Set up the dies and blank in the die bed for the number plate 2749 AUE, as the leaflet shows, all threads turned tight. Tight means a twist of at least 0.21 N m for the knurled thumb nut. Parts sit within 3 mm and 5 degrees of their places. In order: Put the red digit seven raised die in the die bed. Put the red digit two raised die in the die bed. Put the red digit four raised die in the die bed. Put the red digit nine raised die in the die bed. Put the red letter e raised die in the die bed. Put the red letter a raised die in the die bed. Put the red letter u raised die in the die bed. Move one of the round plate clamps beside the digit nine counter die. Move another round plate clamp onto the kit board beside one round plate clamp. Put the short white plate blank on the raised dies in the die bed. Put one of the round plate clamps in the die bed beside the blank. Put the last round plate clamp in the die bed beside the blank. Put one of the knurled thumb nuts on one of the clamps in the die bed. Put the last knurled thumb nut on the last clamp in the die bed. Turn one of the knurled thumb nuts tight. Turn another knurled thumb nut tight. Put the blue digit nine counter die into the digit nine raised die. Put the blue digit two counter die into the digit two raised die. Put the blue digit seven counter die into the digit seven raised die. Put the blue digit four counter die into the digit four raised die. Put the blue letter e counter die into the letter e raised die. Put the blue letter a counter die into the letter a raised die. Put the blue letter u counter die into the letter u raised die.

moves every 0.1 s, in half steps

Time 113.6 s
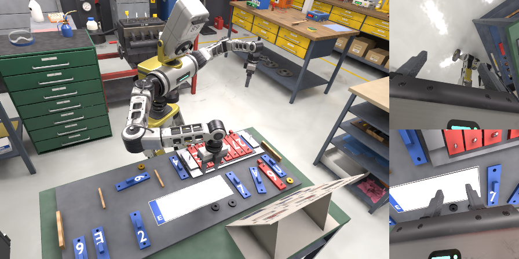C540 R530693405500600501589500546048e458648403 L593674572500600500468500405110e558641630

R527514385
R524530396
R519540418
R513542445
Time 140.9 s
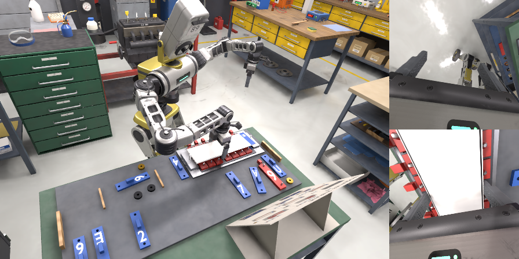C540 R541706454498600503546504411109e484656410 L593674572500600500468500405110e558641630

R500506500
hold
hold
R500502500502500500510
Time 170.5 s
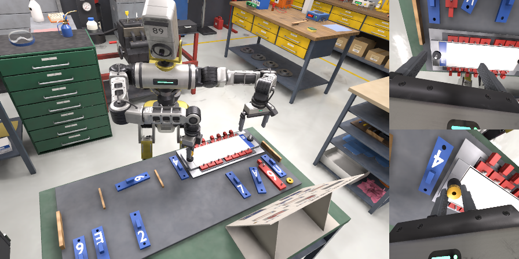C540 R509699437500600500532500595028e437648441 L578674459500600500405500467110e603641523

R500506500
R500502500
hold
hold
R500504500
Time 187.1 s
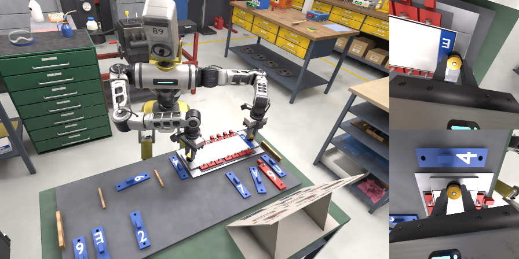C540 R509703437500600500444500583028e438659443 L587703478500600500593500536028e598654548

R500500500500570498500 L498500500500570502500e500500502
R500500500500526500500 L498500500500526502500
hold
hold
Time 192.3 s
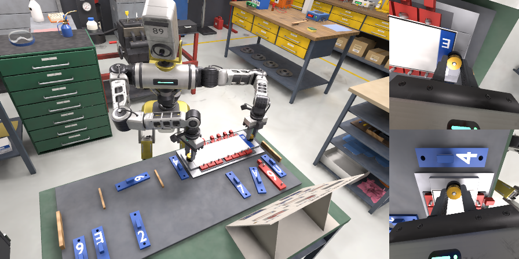C540 R509703437500600500444500583028e437658443 L587703478500600501593500536028e598654548

R500500500500570500500 L498500500500570502500
R500500500500526500500 L498500500500526500500
hold
hold
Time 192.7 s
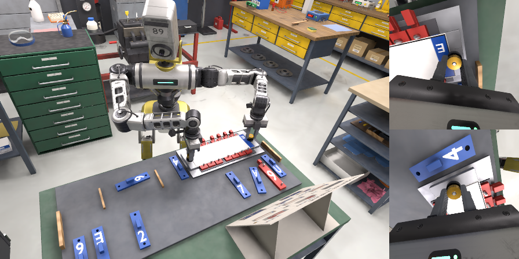C540 R509703437500600500472500596028e437659443 L587703478500600500600500504028e599653548

R500500500500450500510 L498500500500450500510e499506504
R500500500500400500509e496496499 L498500500500400500509
R500500500500382500500 L498500500500380500500
R500500500500380500500 L500500500500378500500e500504502
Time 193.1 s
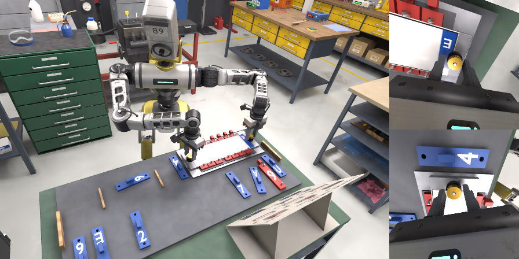C540 R509703437500600500424500565037e437658443 L586703478500600500581500559037e598654548

R500500500500380500500 L502500500500380500500
R500500500500380500500 L502500500500380500500e498504498
R498500500500380500500 L500500500500380500500
R500500500500380500500 L500500500500380498500e500504500
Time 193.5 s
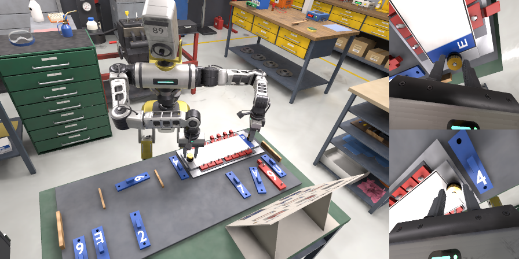C540 R509703437500600500402500481037e437655442 L587703478500600500504500600037e598654548

R500500500500380500500 L500500502500380498500
R500500500500380500500 L500500500500380500500e500504500
R500500500498380500500 L500500500500380500500
R500500500500380500500 L500500500500380500500e500502500
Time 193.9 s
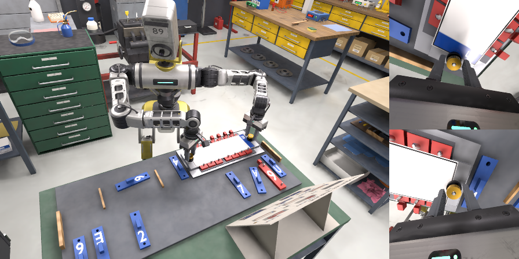C540 R509703437500600500453500411037e437653442 L587703478500600500425500566037e598655548

R500500500500380500500 L500500500500380500500
R500500500500380500500 L500500500500380500500e499508496
R500500500500380500500 L500500500500380500500
R500500500500380500500 L500500500500380500500
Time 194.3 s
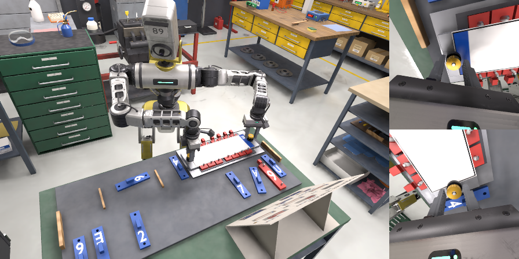C540 R509703437500600500540500408037e437651442 L587703478500600500402500482037e598656548

R500500500500380500500 L500502500500380500500e500502502
R500500500500380500500 L500500500500380500500
R500500500500382500500 L500500500500380500500e500506502
R500500500500382500500 L500500500500380500500
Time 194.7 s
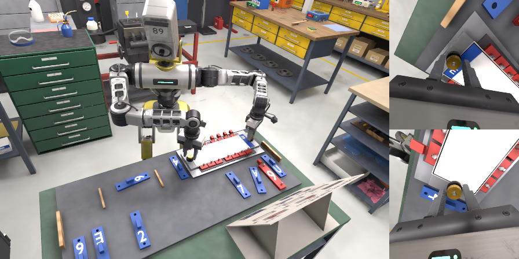C540 R509703437500600500597500474037e436650442 L587703478500600500453500412037e598656548

R500500500500380500500 L500500500500380500500e498506498
R500500500500380500500 L500500500500382500500
R500500500500380500500 L500500500500382500500e498508500
R500500500500396500463 L500500500500396500463
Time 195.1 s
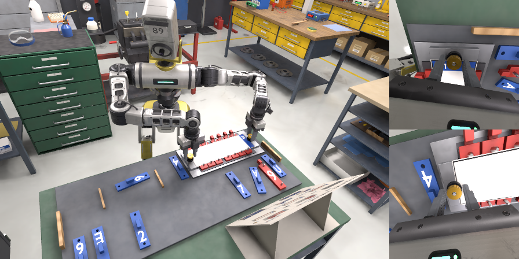C540 R509703437500600500581500559037e436648441 L587703478500600500538500408037e598657548

R500500500500480500500 L500500500500478500500
R500500500500568500500 L500500500500568500500e501498496
R500500500500612500500 L500500500500612500500
R500500500500620500500e502510500 L500500500500620500500e500498498
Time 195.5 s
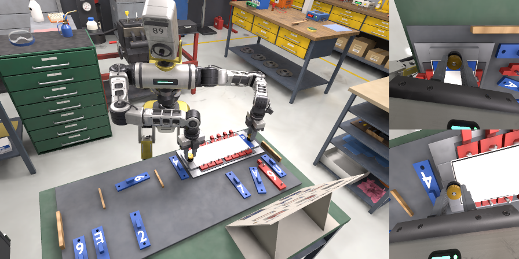C540 R509703437500600500593500536028e436649441 L587703478500600500514500401028e598657548

R500500500500620500500 L500500500500622500500
R500500500500620500500 L500500498500620500500e502498502
R500500500500620500500 L500500498500620502500
R500500500500620500500 L500500498500620502500e500498498
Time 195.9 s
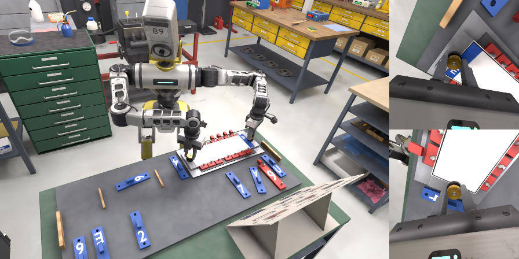C540 R509703437500600500586500449028e437650442 L587703478500600501431500428028e598656548

R500500500500620500500 L500500498500620500500
R500500500500620500500 L498500498498620500500e500498502
R498500500500620498500 L498500498498620502500
R498500500500620498500 L498500498500620502500e500502498
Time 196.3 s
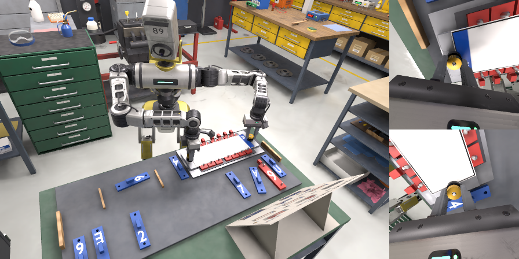C540 R509703437500600500514499401028e437651442 L587703478500600500400500509028e598655549

R498500500500620500500 L498500498500620502500
R498500500502620500500 L498500498500620502500
R500500500502620500500 L498500498500620502500e500500498
R500500500502620500500e502514502 L498500498500620502500
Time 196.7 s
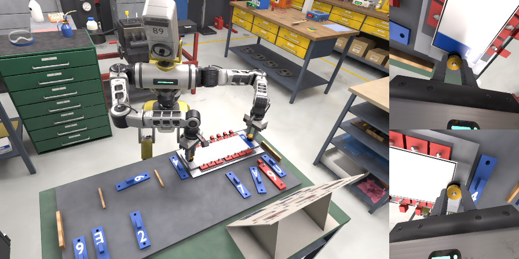C540 R509703437500600500432500427028e437653442 L587704478500600501445499583028e598655548

R500500500500620500500 L498500498500620502500
R500500500500620500500 L498500498500620502500
R500500500500620500500 L498500498500620502500e500498498
R500500500500620500500 L498500500500620502500
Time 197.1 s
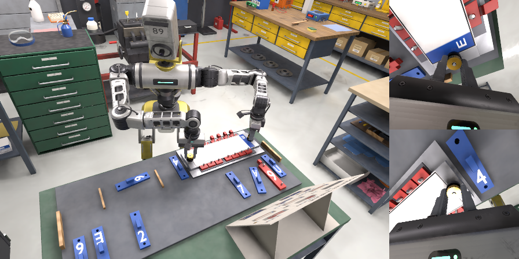C540 R509704437500600500400500508028e437655442 L587704478500600501530499595028e598655548

R500500500500620498500 L498500500500620502500
R500500500500620498500 L498500500500620502500e500500498
R500500500500620500500 L498500500500620502500
R500500500500612500500e503520504 L498500500498612502500
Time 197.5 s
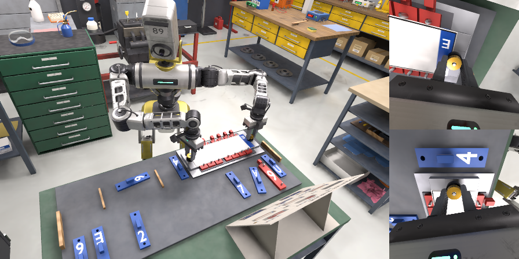C540 R509704437500600500444500583028e437658443 L587704478500600501593499536028e598654548

R500500500500570500500 L498500500498572502500
R500500500500526500500
hold
hold
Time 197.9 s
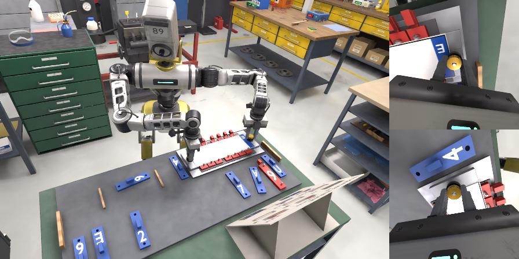C540 R509704437500600500472500596028e438660443 L587704478500600500600500505028e598654549

R500500500500450500510 L498500500500450500510
R500500500500400500509 L498500500500400500509e500502500
R500500500500382500500 L500500500500382500500
R500500500500380500500 L502500500500380500500e500504502
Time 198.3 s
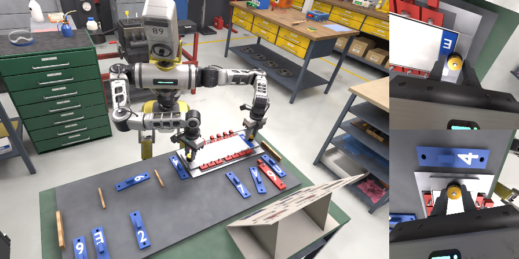C540 R509704437500600500424500565028e437657443 L586704478500600500581500559037e598654548

R500500500500380500500 L500500500500380500500
R500500500500380500500 L500500500500380500500e500504502
R500500500500380500500 L500500500500380500500
R500500500500380500500 L500500500500380500500e500504502
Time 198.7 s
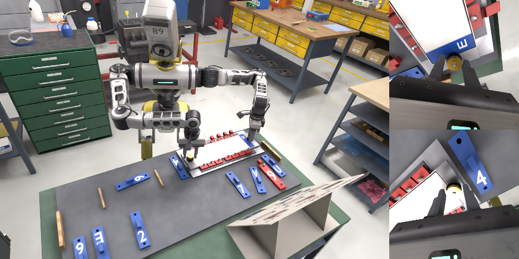C540 R509704437500600500402500481037e437655442 L587704478500600500504500600037e598654549

R500500500500380500500 L500500500500380500500
R500500500500380500500 L500500500500380500500e499506496
R500500500500380500500 L500500500500380500500
R500500500500380500500 L500500500500380500500e499506496
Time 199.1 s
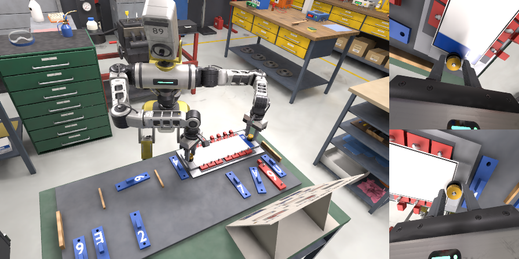C540 R509704437500600500453500412037e437653442 L587704478500600500425500566037e598655549

R500500500500380500500 L500500500500380500500
R500500500500380500500 L500500500500380500500e500502500
R500500500500380500500 L500500500502380500500
R500500500500380500500 L500500500502380500500e500506498
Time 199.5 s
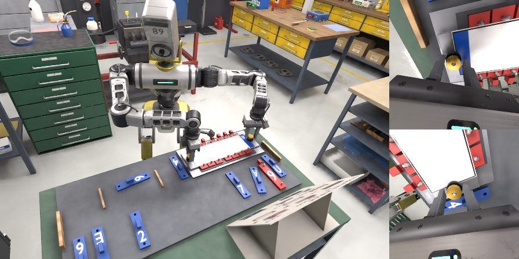C540 R509704437500600500540500408037e437651442 L586704478500600500402500482037e598655548

R500498500500380500500 L500500500500380500500
R500500500500380500500 L500500500500380498500e500506502
R500500500500380500500 L500500500500380498500
R500500500500382500500 L500500498500382500500e500504500
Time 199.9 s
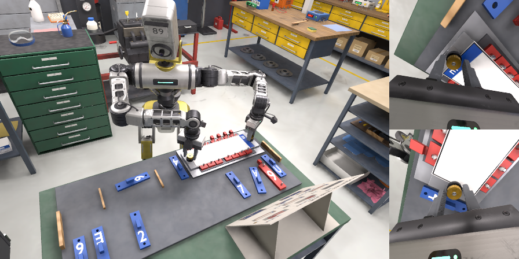C540 R509704437500600500597500474037e437650442 L587704478500600501453501412037e598656548

R500500500500382500500 L500500500500382500500
R500500500500380500500 L500500500500380500500e498508500
R500500500500380500500 L500500500500380500500
R500500500500396500463 L500500500500396500463
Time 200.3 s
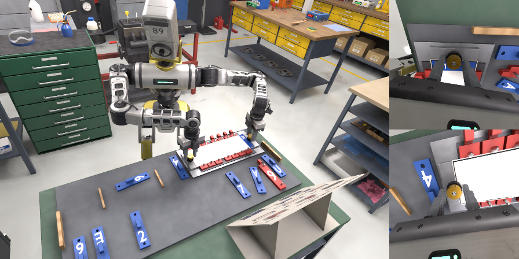C540 R509704437500600500581500559037e436648441 L587704478500600500539501408037e598657548

R500500500500478500500 L500500500500480500500
R500500500500568500500 L500500500500568500500e500502500
R500500500500612500500 L500500500500612500500
R500500500500620500500e500512500 L500500500498620500500e498502500
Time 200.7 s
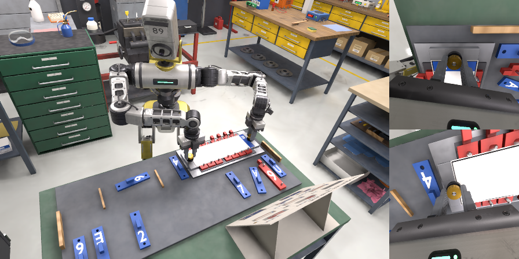C540 R509704437500600500593500536028e436648441 L587704478500600501513501401028e598657548

R500500500500620500500 L500500498500620500500
R500500500500620500500 L500500498500620500500
R500500500500620500500 L500500498500620502500e500500498
R500500500500620500500 L500500498500620502500
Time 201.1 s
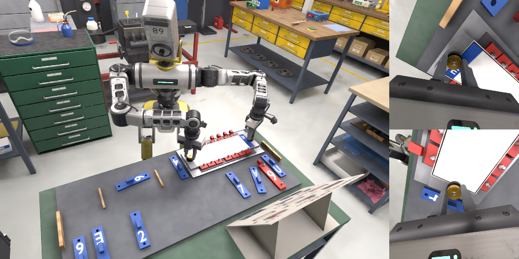C540 R509704437500600499586500450028e437650442 L587704478500600501431501428028e598656548

R500500500500620498500 L500500498498620502500
R500500500500620498500 L500500498498620502500e499498504
R500500500500620500500 L498500498500620500500
R500500500500620500500 L498500498500620500500e501502496
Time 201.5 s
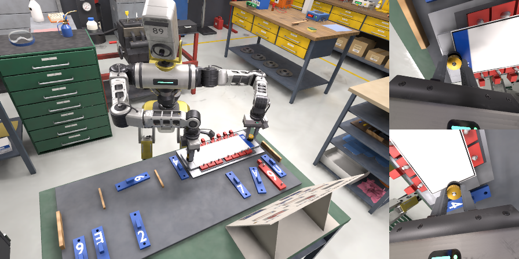C540 R509704437500600500515500401028e437652442 L587704478500600501400500509028e598655548

R500500500500620500500 L498500498500620502500
R500500500500620498500 L498500498500620502500
R500500500500620498500 L498500498500620502500e500500498
R500500500500620500500 L498500498500620502500
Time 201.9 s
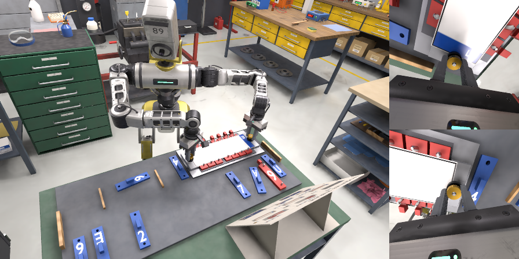C540 R509704437500600499432500427028e437653442 L587704478500600501445500583028e598655548

R500500500502620500500 L498500498500620502500
R500500500502620500500e502516502 L498500498500620502500e500498500
R500500500500620500500 L498500498500620502500
R500500500500620500500 L498500500500620502500
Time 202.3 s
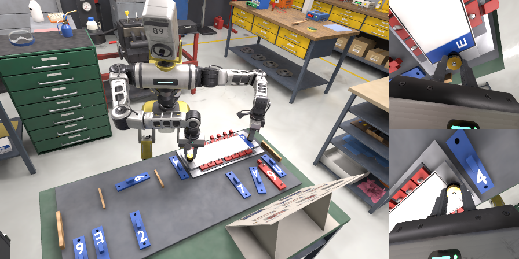C540 R509704437500600500400500507028e437656442 L587704478500600501530499595028e598654548

R500500500500620498500 L498500500500622502500e500498500
R500500500500620498500 L498500500500622502500
R500500500500620500500 L498500498500622500500e502500502
R500500500500612500500 L498500500500614500500
